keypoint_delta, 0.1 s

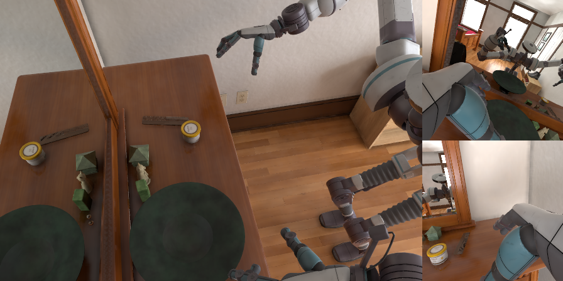R 97 827 913, -43 73 -53, -90 -28 35, 119, tips 21 -14 152, 30 130 154, 6 130 155. L 105 674 180, -53 57 63, 79 5 62, 100, tips 21 14 152, 25 -129 153, 7 -85 143. Camera 983, 0 83 56, 100 0 0

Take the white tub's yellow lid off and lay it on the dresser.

R500500500t500500500 L500500500489499491512500509t500500500i497499499m501531455
